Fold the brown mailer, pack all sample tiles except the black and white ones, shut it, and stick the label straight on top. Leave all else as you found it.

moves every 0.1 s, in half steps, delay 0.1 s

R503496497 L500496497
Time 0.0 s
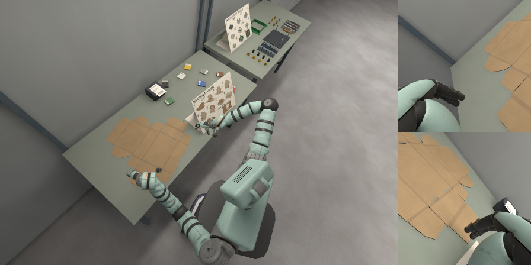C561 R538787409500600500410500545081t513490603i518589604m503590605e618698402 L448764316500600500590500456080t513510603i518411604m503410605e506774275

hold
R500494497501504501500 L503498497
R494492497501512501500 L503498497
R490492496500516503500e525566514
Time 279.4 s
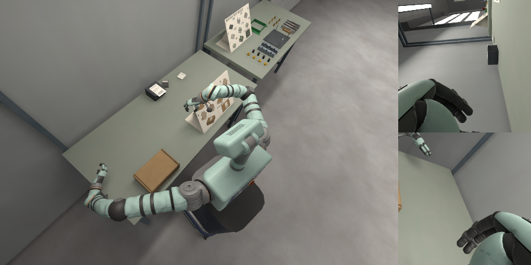C561 R521733421501600503401501516028t512519604i517559605m504560605e606718445 L389790351454553571448549430024t512479605i517442605m503443605e443725285

B531439451
B531440452
B530441453
B529443454
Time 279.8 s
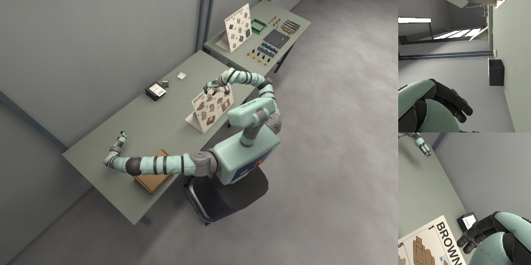C561 R551733455502600502405501531028t512519604i517559605m504560605e638718465 L410790406465553578438549439024t512479605i517442605m503443605e453725332

B527447457
B525452461
B523456465
B520462470
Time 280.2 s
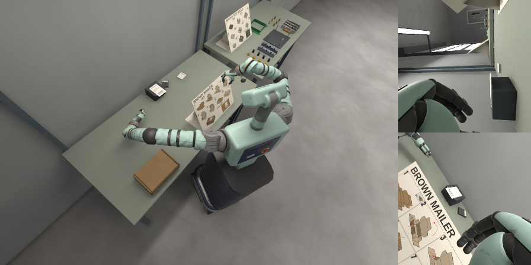C561 R579733479502600502409501542028t512519604i517559605m504560605e666718479 L433790448475553581431549447024t512479605i517442605m503443605e467725369

B517469475
B513476480
B509484486
B505491493
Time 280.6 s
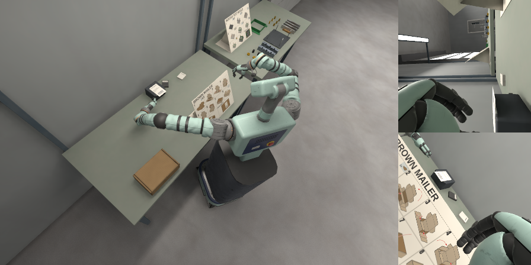C561 R595733490502600502412501548028t512519604i517559605m504560605e681718484 L447790468480553583428549451024t512479605i517442605m503443605e475725387

hold
hold
L499498497
hold
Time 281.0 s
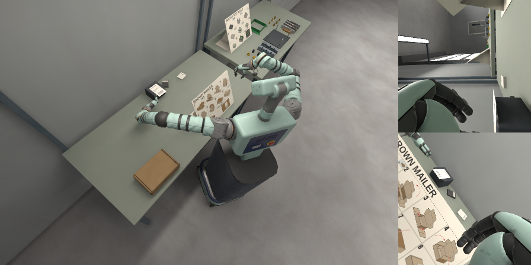C561 R595733490502600502412501548028t512519604i517559605m504560605e682718484 L447790469481552583428550452024t512479605i517442605m503443605e476726388

hold
hold
hold
hold
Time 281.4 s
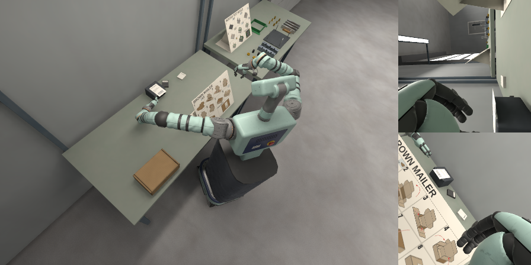C561 R595733490502600502412501548028t512519604i517559605m504560605e682718484 L447790469480553583428549452024t512479605i517442605m503443605e476726388

hold
hold
L509502505502494486500
L517508512505488472500
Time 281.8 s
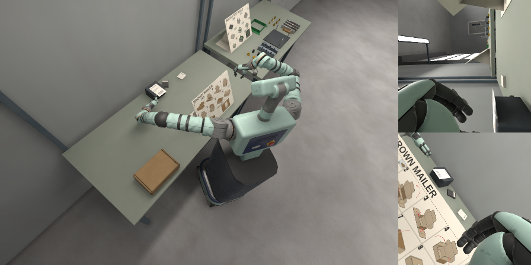C561 R595733490502600502412501548028t512519604i517559605m504560605e682718484 L447791469481553583431553451024t512479605i517442605m503443605e476727389

L518510514506488468500
L517510512506488468500
L517510512506486468500
L517510512506486468500
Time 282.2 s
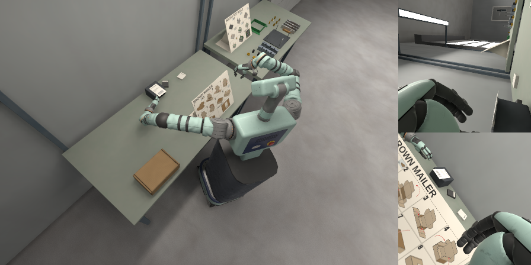C561 R595733490502600502412501548028t512519604i517559605m504560605e682718484 L451794473486553583452570447024t512479605i517442605m503443605e477731390

L517508512506486468500
L519512513506488468500
L518510514506488470500
L517510514506486470500
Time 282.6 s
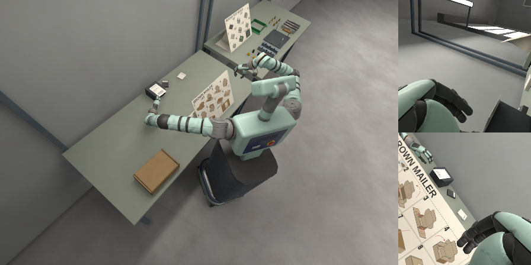C561 R595733490502600502412501548028t512519604i517559605m504560605e682718484 L455797476491553585476581447024t512479605i517442605m503443605e478736391

L517510518506486468500e511520518
L516510522506488470500
L512506533506490477500
L507502542503492484500
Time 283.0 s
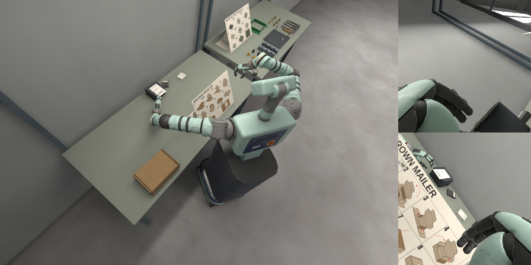C561 R595733490502600502412501548028t512519604i517559605m504560605e682718484 L457800482495550586500586450024t512479605i517442605m503443605e481741395

L504498539
L502496532
L501496530
L502496526
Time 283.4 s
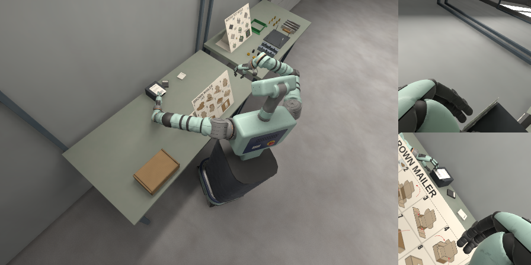C561 R595733490502600502412501548028t512519604i517559605m504560605e682718484 L457800490495550586503586450024t512479605i517442605m503443605e484744400

L502494513
L501494503
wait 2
Lt500496500i500503500m500502501
Lt500494500i500505500m500504501
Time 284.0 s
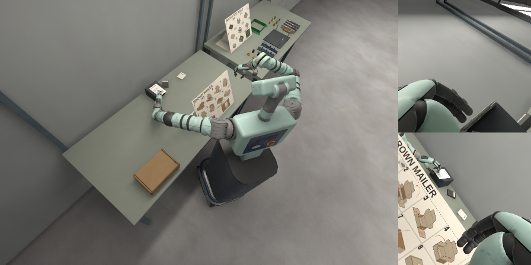C561 R595733490502600502412501548028t512519604i517559605m504560605e682718484 L457800492495550586503586450023t512479605i517442605m503443605e485745402

Li500505500m500505500
Lt500494500i500505500m500506500
Lt500495500i500505500m500506500
Lt500495500i500505500m500505500
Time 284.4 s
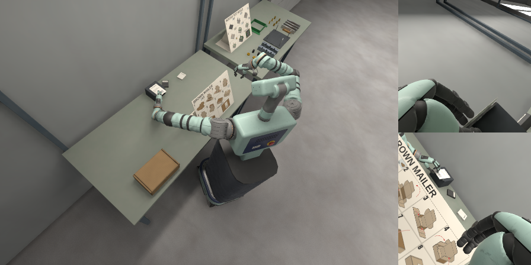C561 R595733490502600502412501548028t512519604i517559605m504560605e682718484 L457800492495550586503586450011t512472605i517448605m503449606e485745402

Lt500494500i500506500m500506500
Lt500494500i500506500m500501500
L503498499t500496499i500502499m500502499
Lt501495498i500504498m500504498
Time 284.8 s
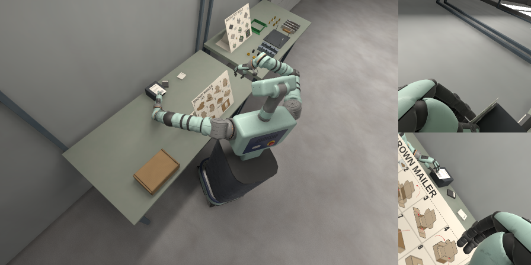C561 R595733490502600502412501548028t512519604i517559605m504560605e682718484 L457800492495550586503587450002t512467605i517452606m503451607e485745402

Lt501495497i500505497m500506497
hold
Lt500497499
Lm501504498
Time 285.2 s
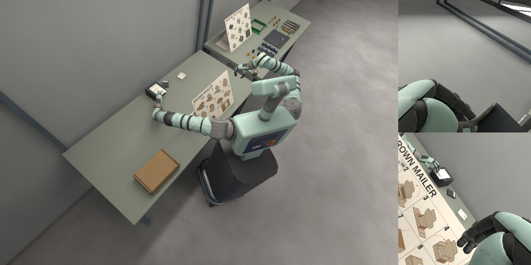C561 R595733490502600502412501548028t512519604i517559605m504560605e682718484 L457800492495550586503587450000t513465604i518454605m503451606e485745402

L501492496m501505498
L503484497i500503499m501506498
L501472496m500505498
L502460492m500503499
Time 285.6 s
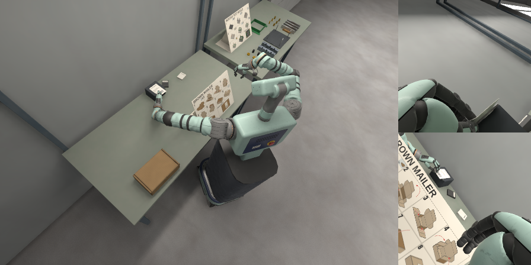C561 R595733490502600502412501548028t512519604i517559605m504560605e682718484 L457798492495550586503586450000t513465604i518455604m504454605e483742401

L502442486t501495498e477448482
L504424482m500501500e473434474
L506418483e476432469
L503418484i500503500
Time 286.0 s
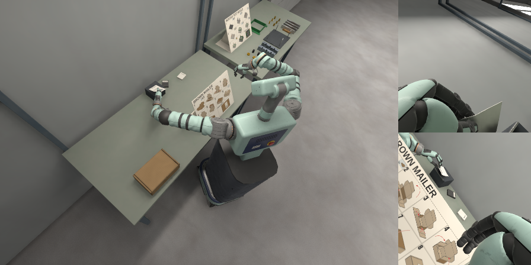C561 R595733490502600502412501548028t512519604i517559605m504560605e682718484 L457785490494550586503586450000t513465604i518455604m504454605e477728394

L502418486
L502424486
L503450490
hold
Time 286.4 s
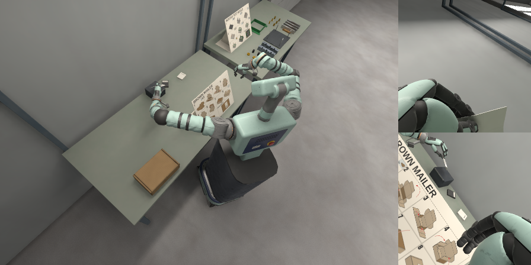C561 R595733490502600502412501548028t512519604i517559605m504560605e682718484 L457769487494551586503586450000t513465604i518455605m504454605e475717386

hold
L503498499
hold
B497504506
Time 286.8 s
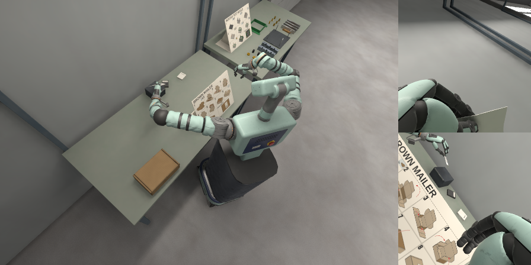C561 R595733490502600502412501548028t512519604i517559605m504560605e682718484 L457768487495550586503586450000t513465604i518455605m504454605e475717386

B493512517
B488520528
B483528539
B478535550
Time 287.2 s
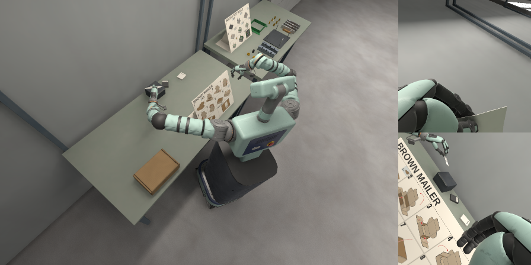C561 R584733484502600502409501542028t512519604i517559605m504560605e667718482 L447768472489551586506586450000t513465604i518455605m504454605e469717367

B474541558
Li499503498 B470546565
B468549571
B466551574
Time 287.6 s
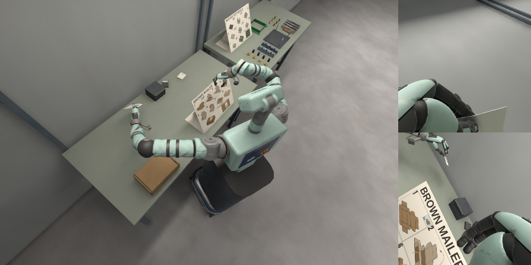C561 R550733458502600502403501525028t512519604i517559605m504560605e631718472 L418768420473550582516586452000t513465604i518455605m504454605e459717320

B465552575
B465551575
B467550573
B469547568
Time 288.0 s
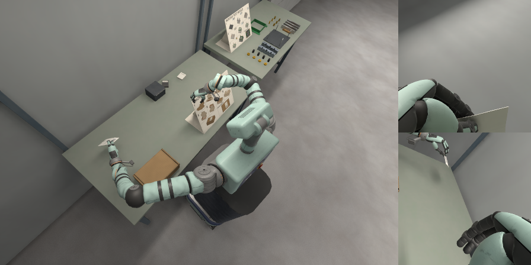C561 R517733419501600503400501502028t512519604i517559605m504560605e593718452 L397768351455550574526586457000t513465604i517455604m504454605e461717265

B472543561
B476538554
B480531545
B485524534
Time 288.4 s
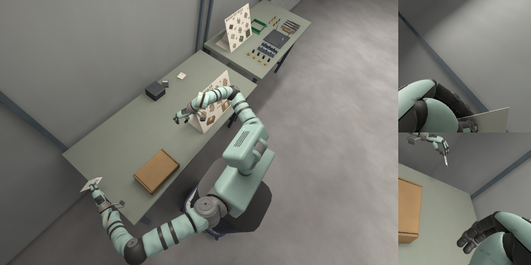C561 R498733383501600503401501483028t512519604i517559605m504560605e569718432 L393768296442550565534586463000t513465604i517455604m504454605e470717225

B490516523
B495508511
hold
hold
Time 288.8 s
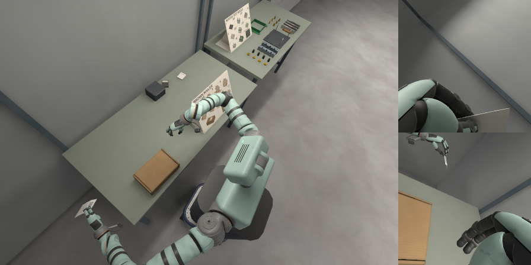C561 R494733371500600503403501478028t512519604i517559605m504560605e563718426 L394768278439550561536586465000t513465604i517455604m504454605e473717215

hold
hold
hold
hold
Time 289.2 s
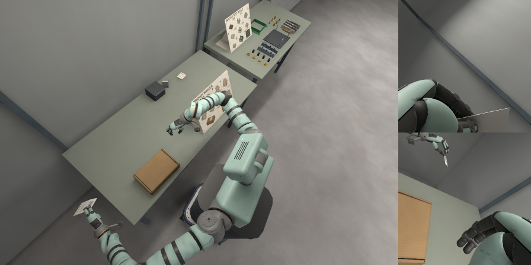C561 R494733372500600503402501478028t512519604i517559605m504560605e563718426 L394768278439550561536586464000t513465604i517455604m504454605e473717215

hold
hold
R500514504500496500500 L538498529500508500500
R496530505500492500500 L573500555501518502500
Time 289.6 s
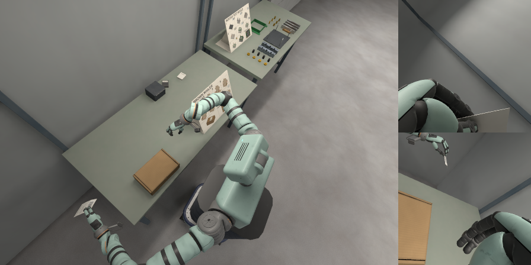C561 R494733372500600503403501477028t512519604i517559605m504560605e563719426 L395768279439550561535586464000t513465604i517455604m504454605e474717215

R496534505501490502500 L585500562501522502500
R496534505499492503500 L585498562500522500500
R494536506498492501500 L586498564500522500500
R494536506500490500500 L586500564503524501500e493502511
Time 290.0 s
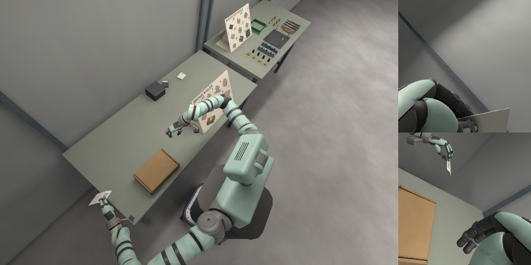C561 R492742373500600503404500471028t512519604i517559605m504560605e564727426 L413769293449550570529587460000t513465604i517455604m504454605e475716213

R494534506501490502500 L583500563503524501500
R495534507501492502500 L584500565500522500500
R496534505500492500500 L586498564500522500500
R496534505500490500500e502540492 L585496562503524501500
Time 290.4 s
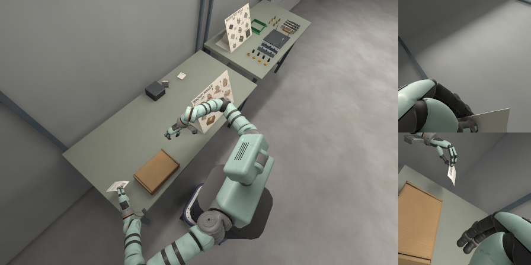C561 R490750375499600503407500464028t512519604i517559605m504560605e565734425 L431770307461549578522587456000t513465604i517455604m504454605e473718215

R494534506501490502500 L585498562503524501500
R494534506499492503500 L586498564501522502500e483514531
R494534506498492501500 L586498564501522502500
R494536506500492500500 L585498562500522500500
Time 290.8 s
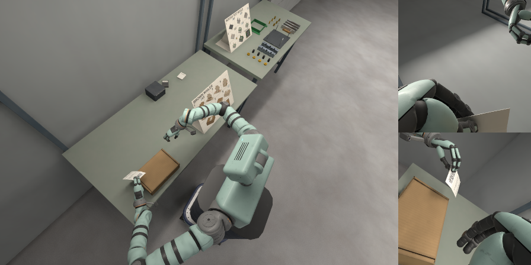C561 R488759376498600502410499457028t512519604i517559605m504560605e567742423 L450770321474548584514588454000t513465604i517455604m504454605e470721221

R495536503501490502500 L585500562500522500500
R494534506501490502500 L580504562502522499500
R494534506500492500500 L567516556502520499500e482528552
R493534504500492500500 L552526546501516502500
